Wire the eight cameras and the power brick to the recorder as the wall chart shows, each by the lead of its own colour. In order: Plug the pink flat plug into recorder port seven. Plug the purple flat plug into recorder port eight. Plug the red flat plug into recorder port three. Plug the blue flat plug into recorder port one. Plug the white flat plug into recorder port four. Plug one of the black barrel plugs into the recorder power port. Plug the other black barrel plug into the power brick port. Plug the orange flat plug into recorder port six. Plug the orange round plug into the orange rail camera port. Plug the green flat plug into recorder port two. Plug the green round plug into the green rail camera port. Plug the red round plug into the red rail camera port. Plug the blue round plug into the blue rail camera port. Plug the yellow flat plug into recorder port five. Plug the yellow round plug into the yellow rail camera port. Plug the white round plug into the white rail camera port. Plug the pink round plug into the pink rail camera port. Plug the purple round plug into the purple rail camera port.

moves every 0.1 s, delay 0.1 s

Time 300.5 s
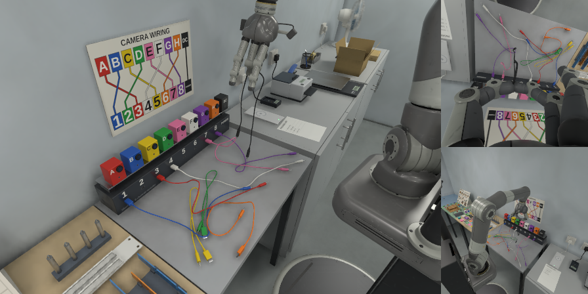C537 R528582454489599495456490411000t500488657i530594676m500506659r470595676e618509404

R523506531500503500500
R523506531500503500500
R524506532500503500500
R524507533500503500500
R524510533500503500500e510506518
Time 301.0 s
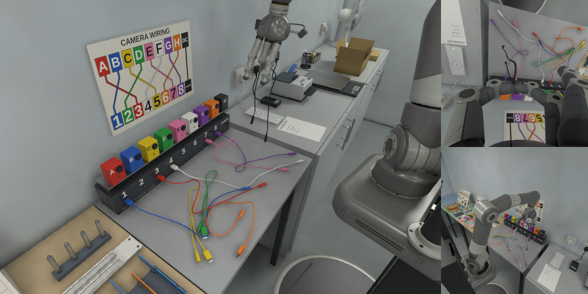C537 R541586472488599494451489414000t500488657i530594676m500506659r470595676e622511409

R522514531
R517521523501503499500
R510527514501503499500
R504526505500502500500
R501523501500502500500
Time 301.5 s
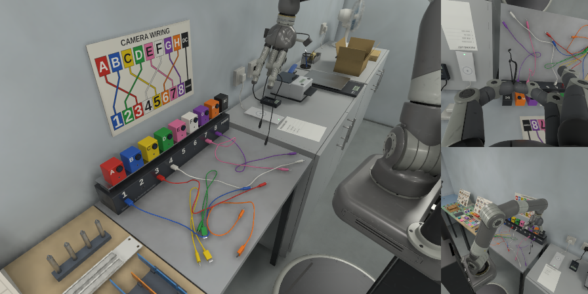C537 R549598483489599495447489416000t500488657i530594676m500506659r470595676e626514417

R500520499501502500500
R498518497
R497517496
R496518495500501500500
R495518493
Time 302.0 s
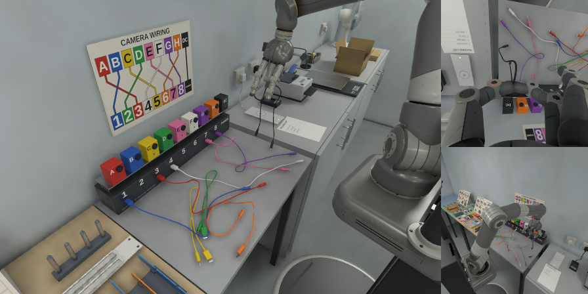C537 R548609481489599495445490417000t500488657i530594676m500506659r470595676e625515419

R494519492500501501500
R494519490
R493518489
R491519486
R490520485499501501500
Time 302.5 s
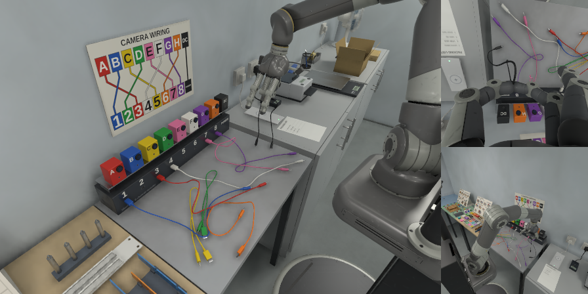C537 R544620475488599495444490418000t500488657i530594676m500506659r470595676e624515421

R490520484
R489522483
R488523482
R487524481500501501500
R487526480499501501500
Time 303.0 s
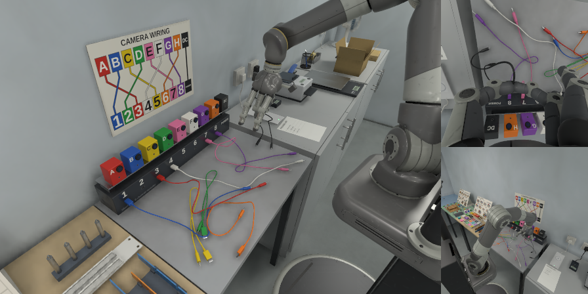C537 R537632465487599494443488419000t500488657i530594676m500506659r470595676e620517424

R486528479499501501500
R485529478
R484529476499500501500
R484529476
R485529477
